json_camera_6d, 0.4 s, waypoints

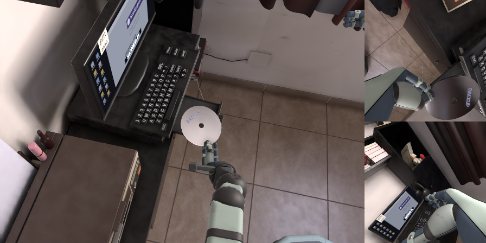R 368 -189 646, -99 17 -2, -14 -77 63, 81, tips 13 -10 103, 18 89 104, 3 90 105, -11 90 102. L 69 65 880, -6 -80 59, 18 -59 -79, 0, tips 13 -35 103, 18 -42 105, 5 -43 104, -11 -38 102. Camera 880, 4 -48 -88
{"right": {"position": [0.368, -0.189, 0.646], "rotation": [-0.090, -0.622, -0.778, -0.140, -0.765, 0.628], "gripper": 0.081, "thumb": [0.013, -0.010, 0.103], "index": [0.018, 0.089, 0.104], "middle": [0.003, 0.090, 0.105], "ring": [-0.011, 0.090, 0.102]}, "left": {"position": [0.069, 0.065, 0.880], "rotation": [-0.983, -0.061, -0.175, 0.176, -0.592, -0.786], "gripper": 0.000, "thumb": [0.013, -0.035, 0.103], "index": [0.018, -0.042, 0.105], "middle": [0.005, -0.043, 0.104], "ring": [-0.011, -0.038, 0.102]}}

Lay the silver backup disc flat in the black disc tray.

{"right": {"position": [0.368, -0.189, 0.646], "rotation": [-0.090, -0.622, -0.778, -0.140, -0.766, 0.628], "gripper": 0.081, "thumb": [0.013, -0.010, 0.103], "index": [0.018, 0.089, 0.104], "middle": [0.003, 0.090, 0.105], "ring": [-0.011, 0.090, 0.102]}, "left": {"position": [0.054, 0.064, 0.907], "rotation": [-0.990, -0.136, 0.023, 0.081, -0.704, -0.705], "gripper": 0.000, "thumb": [0.019, -0.065, 0.085], "index": [0.015, -0.017, 0.091], "middle": [0.004, -0.031, 0.097], "ring": [-0.011, -0.038, 0.102]}}
